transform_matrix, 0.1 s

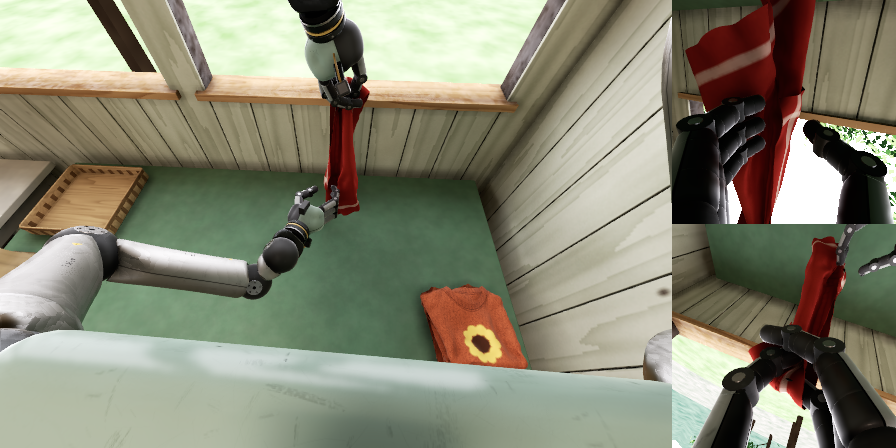R 607 18 511, 35 -25 -90, -24 91 -35, 0, tips 0 8 139, 23 -11 140, 0 18 151, -23 -12 140. L 578 78 241, 93 -29 -21, 30 96 -1, 37, tips 0 28 145, 23 -26 147, 0 -26 147, -23 -26 147. Base. Head 5 57. Camera 125 7 803, 54 4 -84, 8 -100 0
right matrix: -0.906 -0.239 0.349 0.607 -0.337 0.906 -0.255 0.018 -0.255 -0.348 -0.902 0.511; gripper: 0.000; thumb: 0.000 0.008 0.139; index: 0.023 -0.011 0.140; middle: 0.000 0.018 0.151; ring: -0.023 -0.012 0.140
left matrix: -0.202 0.296 0.934 0.578 0.053 0.955 -0.291 0.078 -0.978 -0.009 -0.209 0.241; gripper: 0.037; thumb: 0.000 0.028 0.145; index: 0.023 -0.026 0.147; middle: 0.000 -0.026 0.147; ring: -0.023 -0.026 0.147
base: 0.000 0.000 0.000
head: 0.079 1.000

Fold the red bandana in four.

right matrix: -0.906 -0.239 0.349 0.607 -0.337 0.907 -0.254 0.018 -0.256 -0.348 -0.902 0.511; thumb: 0.000 0.020 0.130; index: 0.023 -0.011 0.139; middle: 0.000 -0.013 0.138; ring: -0.023 -0.014 0.140
left matrix: -0.195 0.279 0.940 0.589 0.049 0.960 -0.275 0.078 -0.979 -0.007 -0.201 0.239; middle: 0.000 -0.027 0.146
head: 0.078 0.998
